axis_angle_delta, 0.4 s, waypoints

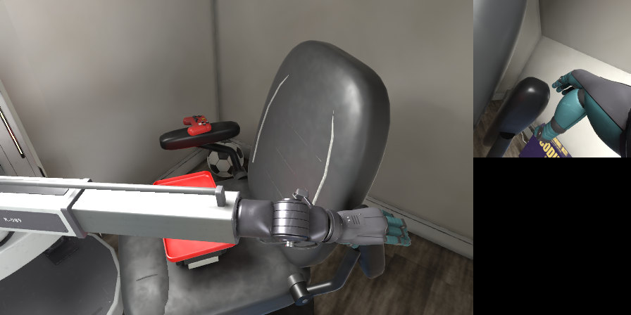R 902 504 759, 36 46 -82, 68 47 56, 89, tips 15 -5 122, 21 99 120, 4 100 123, -12 100 120, -28 98 100. Camera 935 -46 1345, -47 63 -62, 80 60 -1

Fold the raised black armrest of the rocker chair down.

position: -1.3 2.2 0.0; rotation: -0.62 -0.23 0.75 5.6; gripper: 9.0; thumb: 0.0 0.0 0.0; index: 0.0 0.1 0.0; middle: 0.0 0.1 0.0; ring: 0.0 0.0 0.0; little: 0.0 0.1 0.0
